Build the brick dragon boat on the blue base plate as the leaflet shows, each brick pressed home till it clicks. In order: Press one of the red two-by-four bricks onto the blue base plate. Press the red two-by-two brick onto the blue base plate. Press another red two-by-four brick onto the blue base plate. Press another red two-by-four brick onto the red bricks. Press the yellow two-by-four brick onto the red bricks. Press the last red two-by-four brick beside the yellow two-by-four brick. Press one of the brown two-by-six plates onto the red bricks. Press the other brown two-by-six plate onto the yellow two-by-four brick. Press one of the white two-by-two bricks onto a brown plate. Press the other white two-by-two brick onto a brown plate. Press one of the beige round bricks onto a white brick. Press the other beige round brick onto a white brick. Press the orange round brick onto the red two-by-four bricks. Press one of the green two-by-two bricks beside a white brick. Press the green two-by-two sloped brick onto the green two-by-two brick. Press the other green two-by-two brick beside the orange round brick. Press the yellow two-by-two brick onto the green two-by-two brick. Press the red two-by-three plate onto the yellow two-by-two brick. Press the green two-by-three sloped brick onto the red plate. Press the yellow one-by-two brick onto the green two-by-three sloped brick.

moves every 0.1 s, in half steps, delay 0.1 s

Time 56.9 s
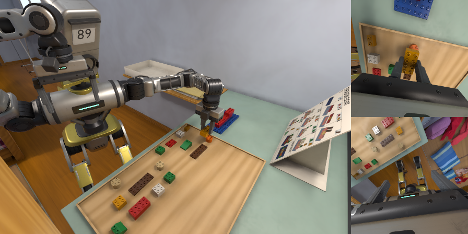C534 R428566356500600500417500444110e358525342 L538625405500600500576500435031e520589470

L560492585
L560494585
L559494582
L559492582
L557492582500500500500e491504516
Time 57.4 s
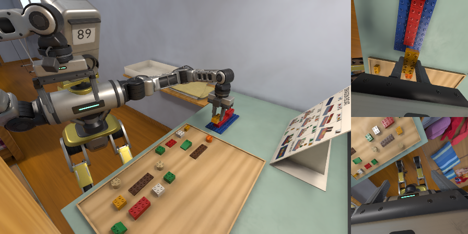C534 R428566356500600500417500444110e358524342 L555623428500600500576500435031e513588482

L553496574e493506510
L546498564e496502507
L535502550e496500505
L525508535e499500504
L514512517e499500504
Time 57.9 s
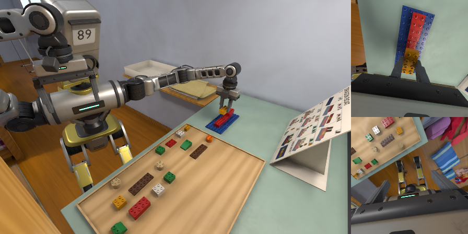C534 R428566356500600500417500444110e358525342 L567622446500600499576500435031e511589485

L505512504e499502502
L500508500
hold
hold
hold
L500516500
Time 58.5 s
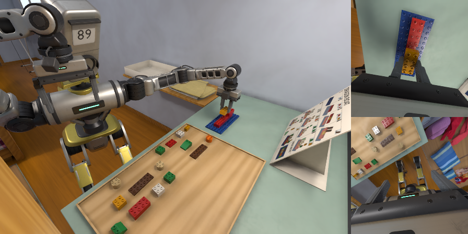C534 R428566356500600500417500444110e358525342 L568624447500600500576500435031e510589485

L500534500
L500534500
L499526502
L501518502
L503512503
